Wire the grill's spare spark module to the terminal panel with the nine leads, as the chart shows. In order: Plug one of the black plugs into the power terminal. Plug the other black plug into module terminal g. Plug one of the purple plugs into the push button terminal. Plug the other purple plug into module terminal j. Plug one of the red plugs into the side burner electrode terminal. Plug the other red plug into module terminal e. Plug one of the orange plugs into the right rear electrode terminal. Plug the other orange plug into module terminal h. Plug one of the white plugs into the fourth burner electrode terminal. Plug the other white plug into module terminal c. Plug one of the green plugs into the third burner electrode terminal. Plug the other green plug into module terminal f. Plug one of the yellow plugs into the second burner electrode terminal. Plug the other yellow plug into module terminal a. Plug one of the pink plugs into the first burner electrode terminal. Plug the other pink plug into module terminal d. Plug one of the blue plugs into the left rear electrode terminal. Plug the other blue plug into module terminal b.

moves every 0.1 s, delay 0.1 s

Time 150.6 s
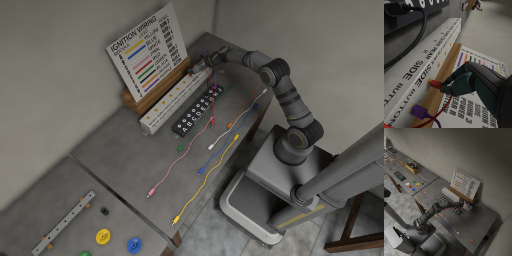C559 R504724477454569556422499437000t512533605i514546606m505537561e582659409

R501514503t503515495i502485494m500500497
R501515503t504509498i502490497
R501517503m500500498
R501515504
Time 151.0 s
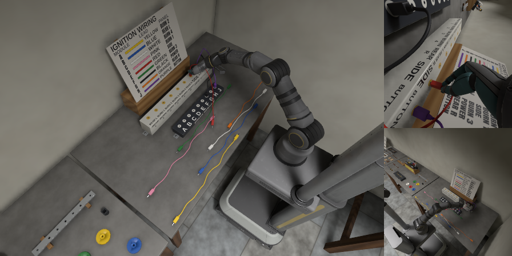C559 R504726477453568556422498437000t510533605i515545606m505537558e582660409

R501517504t503511497
R501518504
hold
R500516504
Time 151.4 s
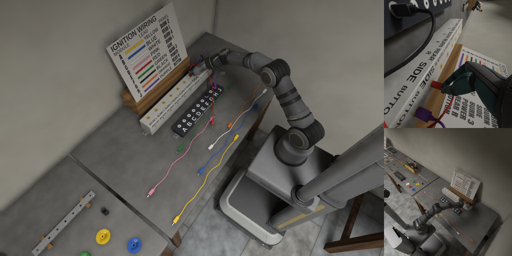C559 R504726477453568556422498437000t509533605i514545606m505537557e582660409

R500510504
R499503504
R498499503
R498496503
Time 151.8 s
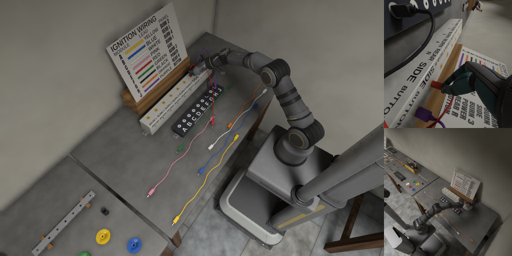C559 R504726477453568556422498437000t509533605i514545606m505537557e582660409

hold
hold
R500498502
hold
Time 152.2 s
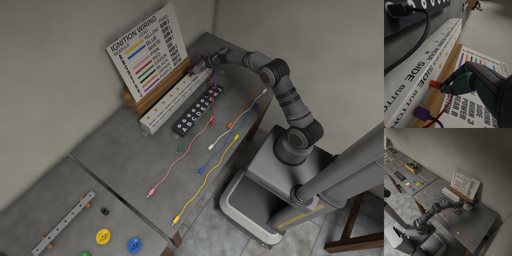C559 R504725477454569555422499437000t511533605i515545606m505537557e582659409

hold
R500500501500500500500
hold
hold
hold
R500500500
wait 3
R500499501m500500501
Rt502505498i500497499m500500502
R500498502t502494499i499508500m500500504
Rt502488499i498516500m500500505
Rt501487499i498515499
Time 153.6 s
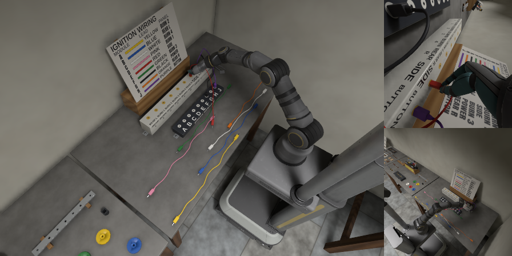C559 R504725477454569555422499437000t513530605i514547606m505536560e582659408

Rt500491500i499510499
Ri500503499
Rt500499500
hold
R501498499
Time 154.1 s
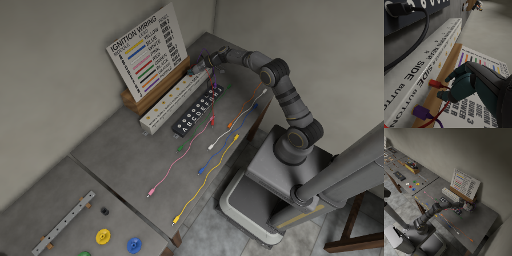C559 R504725477454569555422499437016t513519605i513559605m505537562e582659409

R502496497
R506491493
R509485489
R513475484
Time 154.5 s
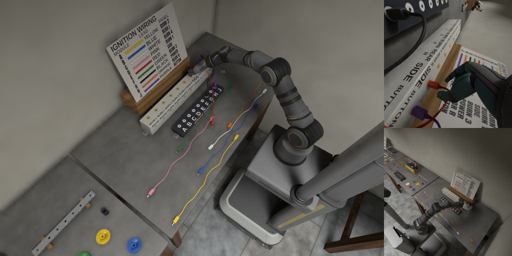C559 R505723476454569556422499437016t513519604i513559605m505537562e583657408

R516468480
R518462477499501500500
R518462476496502499500
R516468475492504498500
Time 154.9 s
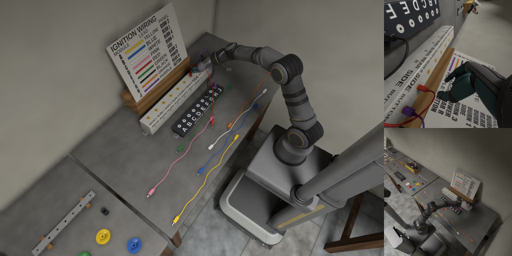C559 R511711468454569556422498438016t513519604i513559605m505537562e587647400

R515476473489505497500
R514486472486508496500
R513493471483509495500
R513497470481510495500
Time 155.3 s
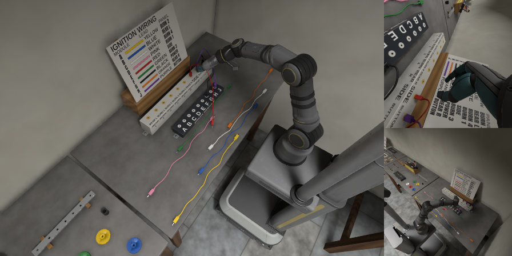C559 R517704458461578548417493445016t513519604i513559605m505537562e593638391

R512499470481509495500
R513499470481510495500
R512499470481509494500
R513499471481510494500
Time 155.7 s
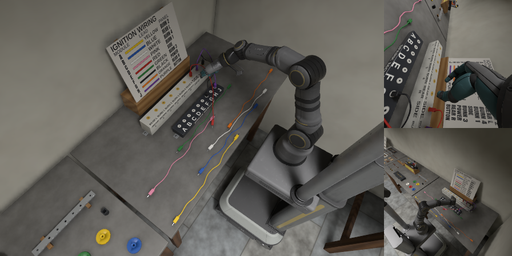C559 R521704446472590533410487458016t513519604i513559605m505537562e596635385

R512502472481510494500
R511507475481510495500
R510512478481510495500
R508518482481510495500
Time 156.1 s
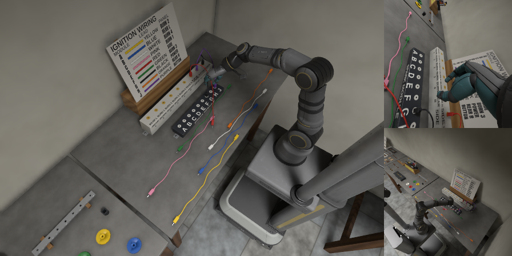C559 R526705436481597513405485473016t513519604i513559605m505537562e599632380

R507524485481510495500
R506529488481509495500
R506531489481509495500
R506532489481510495500
